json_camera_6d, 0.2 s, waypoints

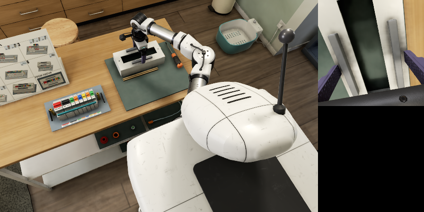R -108 -291 1285, -7 44 89, -41 -83 38, 110. Base. Camera 1118, 8 -44 -89
{"arm": {"position": [-0.108, -0.291, 1.285], "rotation": [-0.908, 0.340, -0.244, -0.412, -0.830, 0.375], "gripper": 0.110}, "base": [0.000, 0.000, 0.000]}

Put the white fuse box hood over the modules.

{"arm": {"position": [-0.109, -0.291, 1.287], "rotation": [-0.908, 0.340, -0.243, -0.411, -0.831, 0.374], "gripper": 0.110}, "base": [0.000, 0.000, 0.000]}
